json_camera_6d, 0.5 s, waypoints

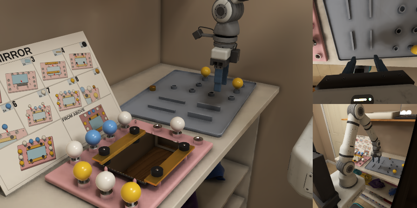R 198 -62 1017, -1 91 42, 44 -37 82, 54. Base. Camera 475, 0 -91 -41
{"arm": {"position": [0.198, -0.062, 1.017], "rotation": [-0.898, -0.193, 0.395, 0.439, -0.375, 0.816], "gripper": 0.054}, "base": [0.000, 0.000, 0.000]}

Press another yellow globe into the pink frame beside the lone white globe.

{"arm": {"position": [0.295, -0.129, 1.185], "rotation": [-0.887, -0.192, 0.419, 0.461, -0.367, 0.808], "gripper": 0.054}, "base": [0.000, 0.000, 0.000]}
